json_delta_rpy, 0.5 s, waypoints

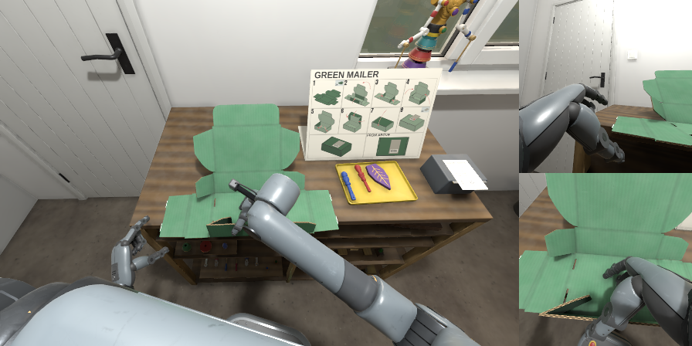R 395 146 815, -39 42 -82, 91 3 -42, 63, tips 18 -9 122, 28 97 126, 6 44 75, -13 40 66. L 285 371 798, 88 -15 -45, -43 -65 -62, 60, tips 17 6 123, 28 -98 125, 6 -44 75, -13 -40 67. Base. Head 15 52. Camera 121 19 1404, 60 16 -79, 26 -97 0

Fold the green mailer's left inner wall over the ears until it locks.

{"right": {"position": {"x": -3.0, "y": -1.2, "z": -10.5}, "rotation": {"roll": -1.0, "pitch": 2.0, "yaw": -0.1}, "grip": 0.62, "thumb": {"thumb_x": 0.5, "thumb_y": 1.0, "thumb_z": 0.2}, "index": {"index_x": -0.9, "index_y": -5.0, "index_z": 0.9}, "middle": {"middle_x": 0.0, "middle_y": 0.0, "middle_z": 0.1}, "ring": {"ring_x": -0.2, "ring_y": 0.5, "ring_z": 0.3}}, "left": {"position": {"x": 36.5, "y": 12.1, "z": 0.0}, "rotation": {"roll": -0.3, "pitch": 0.1, "yaw": 0.5}, "grip": 0.63, "thumb": {"thumb_x": -0.1, "thumb_y": 0.0, "thumb_z": 0.0}, "index": {"index_x": 0.2, "index_y": -0.5, "index_z": -0.1}, "middle": {"middle_x": 0.0, "middle_y": 0.0, "middle_z": 0.1}, "ring": {"ring_x": -0.1, "ring_y": 0.0, "ring_z": 0.1}}, "base": {"forward": -0.1, "left": 0.0, "turn_left": 0.0}}
